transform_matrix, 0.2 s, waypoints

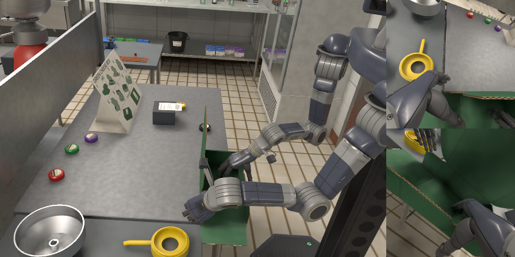R 404 1 16, 1 1 -100, 99 10 1, 96, tips 15 -12 123, 21 106 124, 3 107 124, -13 107 122, -28 103 103. L 535 209 100, -25 -76 -60, -82 -16 55, 96, tips 15 12 123, 21 -106 124, 4 -106 125, -12 -107 122, -28 -104 102. Base. Camera 588 967 840, 0 -85 -53, -100 -3 6
right matrix: -0.104 0.994 0.008 0.404 0.995 0.104 0.008 0.001 0.007 0.009 -1.000 0.016; gripper: 0.096; thumb: 0.015 -0.012 0.123; index: 0.021 0.106 0.124; middle: 0.003 0.107 0.124; ring: -0.013 0.107 0.122; little: -0.028 0.103 0.103
left matrix: 0.511 -0.821 -0.253 0.535 -0.630 -0.158 -0.760 0.209 0.585 0.548 -0.598 0.100; gripper: 0.096; thumb: 0.015 0.012 0.123; index: 0.021 -0.106 0.124; middle: 0.004 -0.106 0.125; ring: -0.012 -0.107 0.122; little: -0.028 -0.104 0.102
base: 0.000 0.000 0.000

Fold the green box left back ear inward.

right matrix: -0.110 0.993 -0.052 0.402 0.994 0.110 0.002 0.000 0.007 -0.051 -0.999 0.003; thumb: 0.015 -0.013 0.124; middle: 0.006 0.107 0.127; ring: -0.013 0.106 0.122; little: -0.028 0.105 0.103
left matrix: 0.522 -0.819 -0.239 0.516 -0.621 -0.172 -0.765 0.186 0.585 0.548 -0.598 0.088; ring: -0.013 -0.107 0.122
